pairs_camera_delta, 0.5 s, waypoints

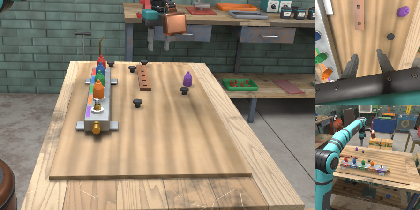R 4 -196 1306, -5 92 39, 94 -8 32, 45. Camera 525, 5 -92 -40

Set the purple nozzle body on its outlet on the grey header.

position x=+88 y=+14 z=+104 rotation rx=+2.7 ry=-40.7 rz=-17.6
